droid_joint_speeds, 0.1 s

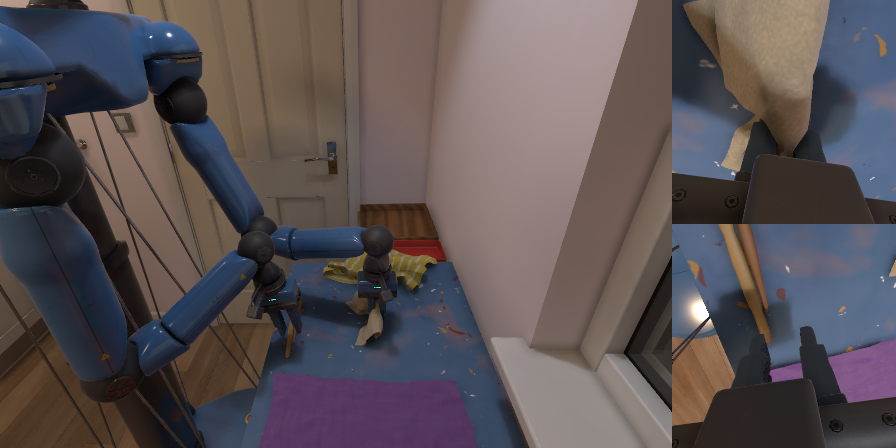R joints -45 -9 125 -9 -108 -48, 324 -16 897, 21 0 -98, 98 0 21, 29. L joints -17 19 84 0 -103 107, 530 80 849, 0 1 -100, 100 1 0, 16. Torso joints 708. Base. Camera 494 -612 1504, -7 87 -48, 100 6 -5

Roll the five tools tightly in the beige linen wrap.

[0.00, 0.00, 0.00, 0.00, 0.00, 0.00, 0.69, 0.01, 0.06, -0.19, -0.01, 0.15, -0.01, 0.85, 0.000, 0.000, 0.000, 0.00]
